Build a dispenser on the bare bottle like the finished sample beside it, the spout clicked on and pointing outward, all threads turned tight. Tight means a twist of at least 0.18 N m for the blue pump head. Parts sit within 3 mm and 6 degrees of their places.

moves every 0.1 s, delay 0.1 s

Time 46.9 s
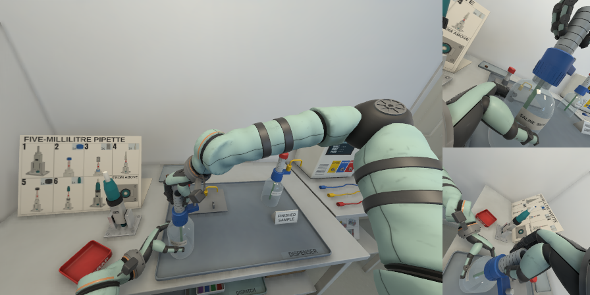C528 R476580320500600500412501548020t511522604i517554606m504555605e568515313 L475618320592526530531500405075t513503605i518414605m504417606e401613225 E475518

R499499501501550500500
R499499500501550500500
R500499500501550499500
R500499500500549499500
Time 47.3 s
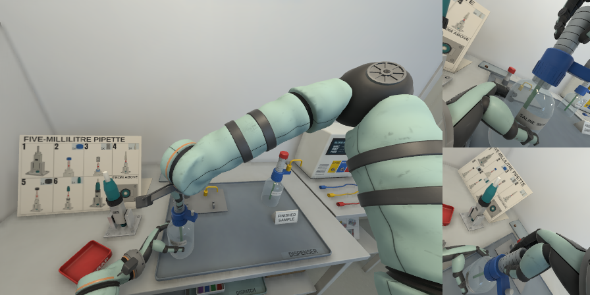C528 R476580321500600500459500591020t512522604i518554606m504555605e551503306 L475618320592526530531500405075t513503605i518414605m504417606e401613224 E475518

R500499500500546499500
R500499500501542499500
R500499499501534500500
R501499499500524500500t503519494i499487495m500494497
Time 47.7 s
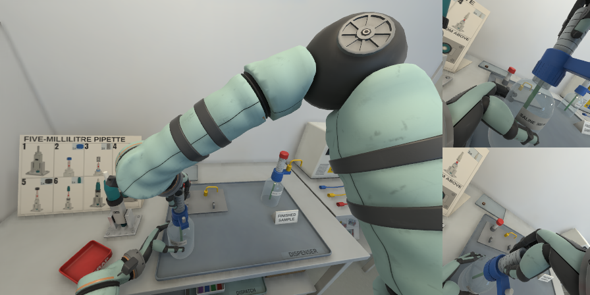C528 R476580321501600500535500594020t512522604i518554606m504555605e531496295 L476618320592526530531499405075t514503605i518414605m504417606e401613225 E475518

R501499499500512500500t501507499i500495499m500498499
Rt500499500i500501500m500501500
R501499499500499500500t500499500i500501500
R501499499500495500500t500498500i500502500m500502500
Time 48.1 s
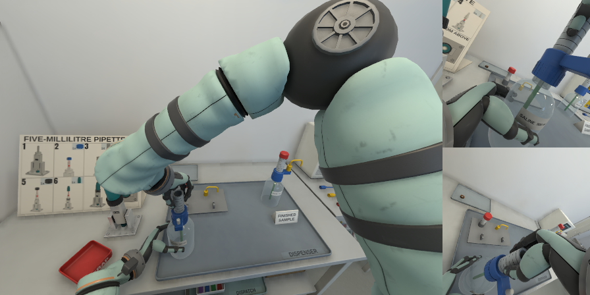C528 R476580321500600501555499583022t511521605i518555606m503556605e525495291 L476618320592526530531500405075t514503605i518414605m504417606e401613224 E475518

R501499499500488500500t501498500i500502500m500502500
R501499499500481500500t501495500i500507500m500506500
R501499499499471500500t501494500i500508499m500507500
R501499499499462500500t501496500i500506499m500505500
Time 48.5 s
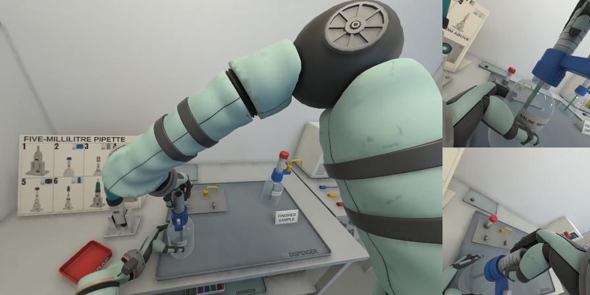C528 R476580321500600501540499592028t512518605i518558606m503559605e529495293 L476618320592526530531500405075t513503605i518414605m504417606e401613224 E475518

R501499499500457500500t501499500
R502499498500454500500
R502498498500452501500
R502498499499452501500
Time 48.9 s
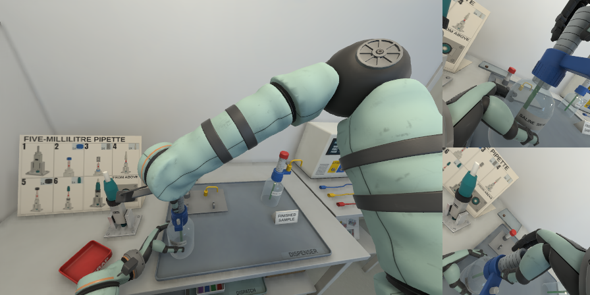C528 R476580321501600500478500598037t513515605i518564605m503564606e547500304 L475618320592526530531500405075t513503605i518414605m504417606e401613224 E475518

R502499499499452500500
R501499499500452500500
R501499499499452501500
R501499499499453501500
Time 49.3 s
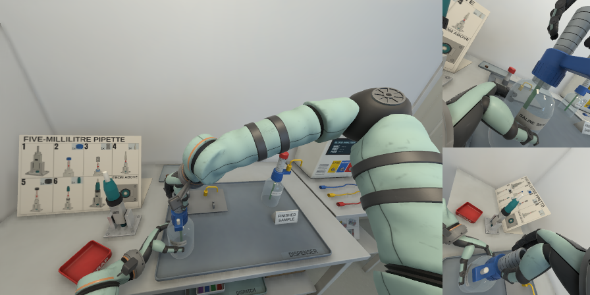C528 R476580320501600501418500558036t513515605i518564605m503564606e566513312 L475618320592526530531500405075t513503605i518414605m504417606e401613224 E475518

R501499499499452501500
R501499500499452500500t500504500i500497500m500497500
R500499500499455500500t500506500i500495500m500494500
R500499499499459501500
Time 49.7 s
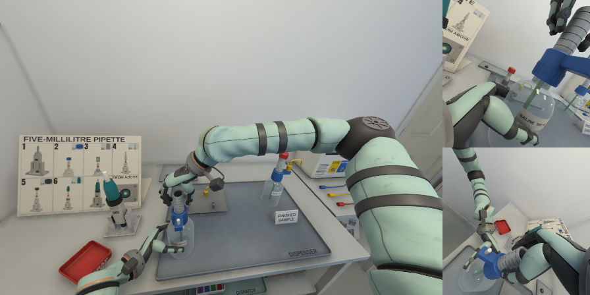C528 R477580321500600501401501490036t513515605i518564605m503564605e571527317 L475618320592526530531500405075t513503605i518414605m504417606e401613224 E475518

R500498498499466501500t500505500i500495500m500494500e483517509
R500498498500475500500t500505500i500495500m500494500
R500499499500487500500t499500500i500495500m500494500
R500499499500496500500i500497500m500499500
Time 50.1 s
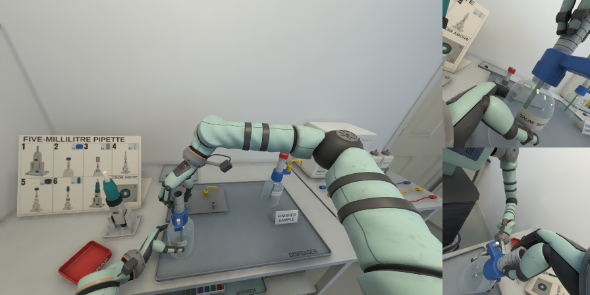C528 R477580320499600500416499445025t513520605i518558605m503557606e566534321 L475618320592526530531500405075t513503605i518414605m504417606e401613224 E475518

Rt500510497i500495498m500497498 Lt500464498i499512503
Rt501521494i500491497m501495497
R501499499500502500500t502529489i499485494m501492496
R500499499500510500500t502530488i499482494m501490496
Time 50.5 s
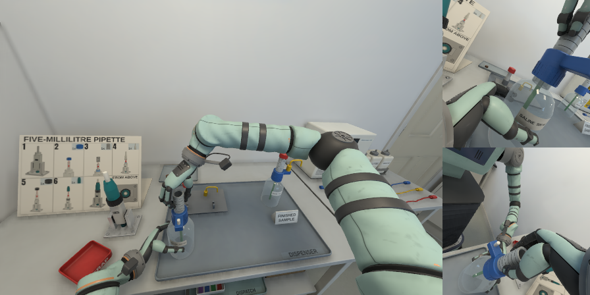C528 R477580321499600500421499439021t514522604i518556605m503555605e565535321 L476618320592526530531500405075t513503605i518414605m504417606e401613224 E475518

R500498499500519500500i499481493m500489496
R500498498501529500500
R500499499501538500500t503529488
R500499499500544500500e509469486
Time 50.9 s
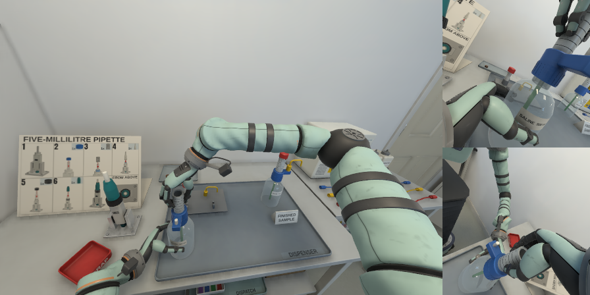C528 R477580320500600500407500463020t512523604i519555605m503555605e569532319 L475618320592526530531499405075t513503605i517414605m504417606e401613224 E475518

R499499499500548500500
R499499499500549500500
R499499500500549500500
R499499500500550500500
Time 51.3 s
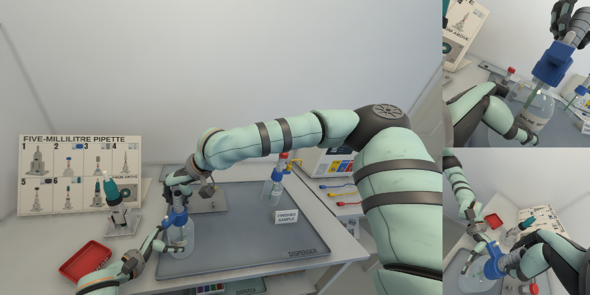C528 R477580320500600500403500523019t512523604i519555605m503555605e570517313 L475617320592526530531499405075t513503605i517414605m504417606e401613224 E475518

R499499500500550500500t505530488
R499499500501549500500
R499499500501550500500
R500499500501550500500e446473473
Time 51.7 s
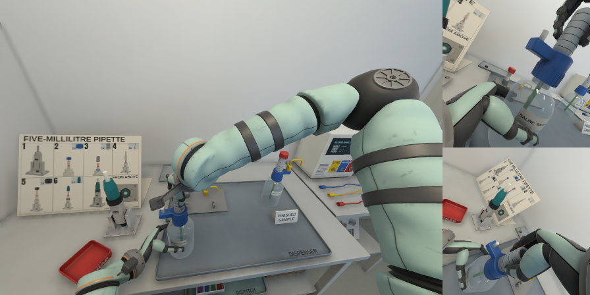C528 R477580321500600499444501583019t512523604i519555605m503555605e556504307 L475617320592526530531499405075t513503605i517414605m504417606e401613224 E475518

R500499500500549500500
R500499500500547500500
R500499500500542499500
R501499499500534499500
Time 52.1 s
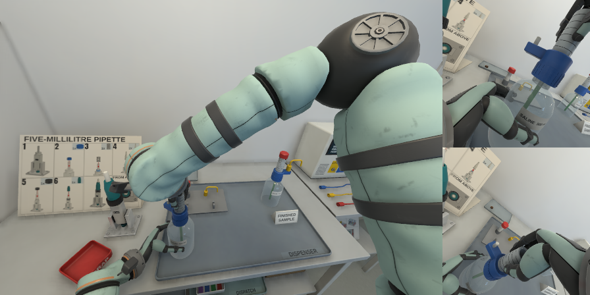C528 R477580321500600500514500599019t512523604i519555605m503555605e534495295 L476617320592526530531499405075t513503605i517414605m504417606e401613225 E475518

R501499499500525500500t504523492i498486496m501492497
R501499499500513500500t501508498i499495499m500497499
R501499499500503500500t500499500i500501500m500501500
R501499500500498500500t500499500m500501500
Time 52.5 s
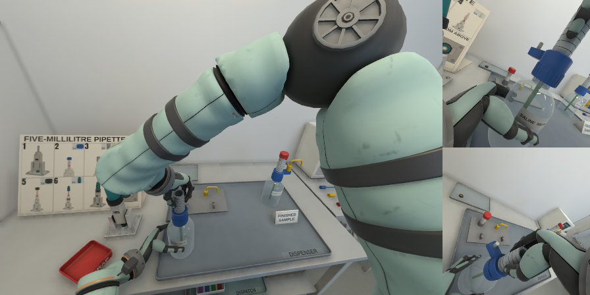C528 R477580321501600500557500582020t512523604i518556605m503555605e524495289 L476617320592526530531499405075t513503605i518414605m504417606e401613225 E475518

R501499500500495500500t500499500i501502500m500502500
R501498499500489500500t500499500i500502500m500503500
R501499499500481500500t500495500i500506500m500506500
R501499499500471500500t501489499i500511500m500511500
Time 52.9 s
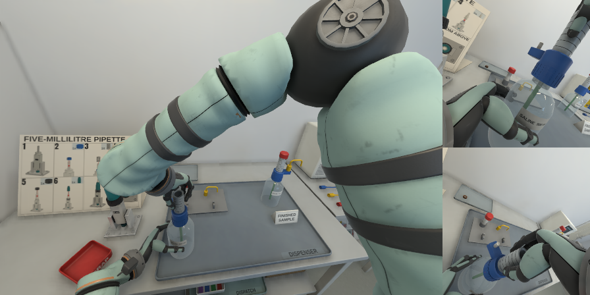C528 R476580321501600500549499587025t512520605i519557605m502558605e526494290 L476617320592526530531499405075t513503605i517414605m504417606e401613224 E475518

R502499499499462500500t501482499i499516500m501514500
R502499499499457500500t501488500i499512500m501512500
R502499499500454501500t500494500i499506500
R501499499500452501500
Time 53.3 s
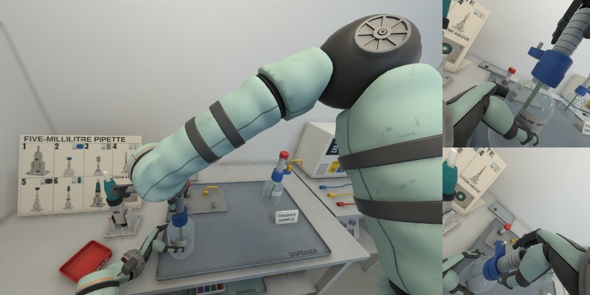C528 R477580321501600500506500600049t513507604i518570605m503569606e540496299 L476617320592526530531500405075t513503605i517414605m504417606e401613224 E475518

R501499499499452500500
R502499499499452500500
R502499499499452501500
R501499499500452501500
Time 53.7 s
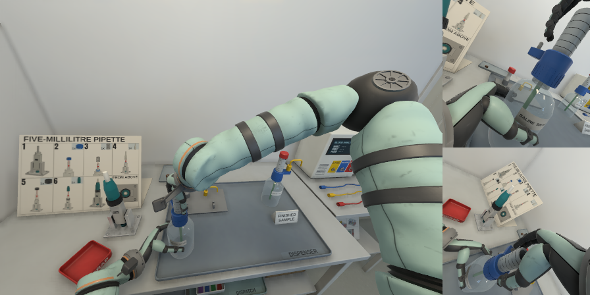C528 R476580320501600500439501579056t513505604i518573605m503574605e561508309 L475617320592526530531500405075t513503605i517414605m504417606e401613224 E475518

R501499500500452501500
R500499500499452500500
R500499499499453500500
R500500499499455501500
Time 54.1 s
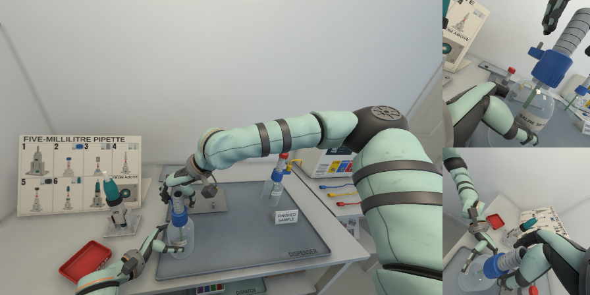C528 R477580321501600501400501509056t512505604i518573605m503574605e571521315 L475617320592526530531500405075t513503605i517414605m504417606e401613224 E475518

R500502499499458501500
R500506499499466500500
R500509498500476500500
R500512498500487500500
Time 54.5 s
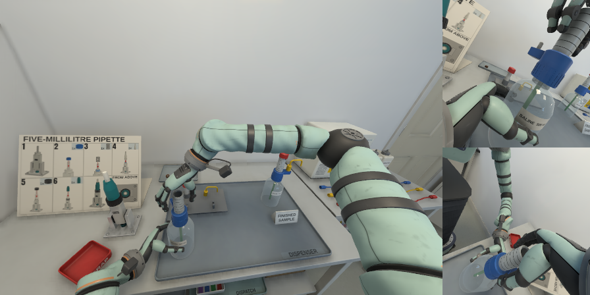C528 R477582321500600500413500450056t512505604i518573605m503574605e567534320 L475617320592526530531500405075t513503605i517414605m504417606e401613224 E475518

R500512498t500504500i500497500m500497500
R500509499t500506500i500495500m500495500
R501506499i500495500e497502501
R501503499t500505500i500495500m500495500e499499500
